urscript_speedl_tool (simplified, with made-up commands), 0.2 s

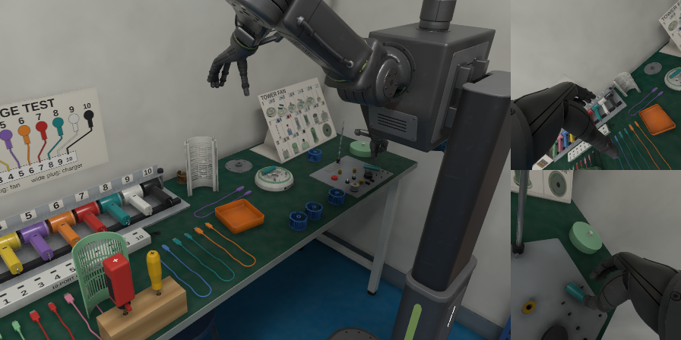R 499 719 1455, 0 100 0, 42 0 91, 29, tips 13 19 104, 20 60 105, 6 60 105, -8 34 55, -18 33 50. L -50 296 976, 0 100 0, 70 0 -71, 81, tips 13 10 103, 18 -89 104, 3 -90 105, -11 -90 102, -24 -88 86. Base. Camera 1582, 1 48 88, 100 -2 0

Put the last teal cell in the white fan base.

right: speedl(in_tool([0.005, -0.005, 0.007, 0.00, 0.00, 0.00]), a=5)
right: rq_move(164)
right: set_thumb([0.000, 0.000, 0.000])
right: set_index([0.000, 0.000, 0.000])
right: set_middle([0.000, 0.000, 0.000])
right: set_ring([0.000, 0.000, 0.000])
right: set_little([0.000, 0.000, 0.000])
left: speedl(in_tool([0.000, 0.000, 0.000, 0.00, 0.00, 0.00]), a=5)
left: rq_move(0)
left: set_thumb([0.000, 0.000, 0.000])
left: set_index([0.000, 0.000, 0.000])
left: set_middle([0.000, 0.000, 0.000])
left: set_ring([0.000, 0.000, 0.000])
left: set_little([0.000, 0.000, 0.000])
set_base([0.000, 0.000, 0.00])
